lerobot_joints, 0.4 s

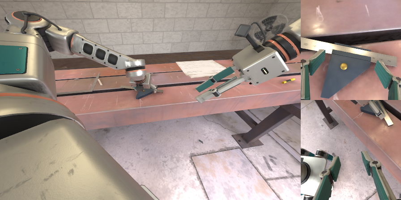R joints 102 15 -61 90 -105 105 -62, 524 68 1045, -18 58 -80, 95 30 0, 52. L joints -37 122 44 129 -144 85 76, 595 387 875, 52 25 -81, 43 -90 0, 114. Torso joints 178. Camera 187 49 1266, 60 44 -67, 59 -81 0
{"right_j1.pos": 102.3, "right_j2.pos": 15.3, "right_j3.pos": -61.0, "right_j4.pos": 89.9, "right_j5.pos": -105.2, "right_j6.pos": 104.6, "right_j7.pos": -62.1, "right_grip.pos": 36, "left_j1.pos": -37.2, "left_j2.pos": 122.3, "left_j3.pos": 44.0, "left_j4.pos": 129.0, "left_j5.pos": -143.6, "left_j6.pos": 84.5, "left_j7.pos": 76.0, "left_grip.pos": 79, "t1.pos": 178.4}

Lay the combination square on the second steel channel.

{"right_j1.pos": 102.3, "right_j2.pos": 15.3, "right_j3.pos": -61.0, "right_j4.pos": 89.9, "right_j5.pos": -105.2, "right_j6.pos": 104.6, "right_j7.pos": -62.1, "right_grip.pos": 36, "left_j1.pos": -37.0, "left_j2.pos": 122.2, "left_j3.pos": 44.0, "left_j4.pos": 129.0, "left_j5.pos": -143.4, "left_j6.pos": 84.4, "left_j7.pos": 75.6, "left_grip.pos": 53, "t1.pos": 178.4}
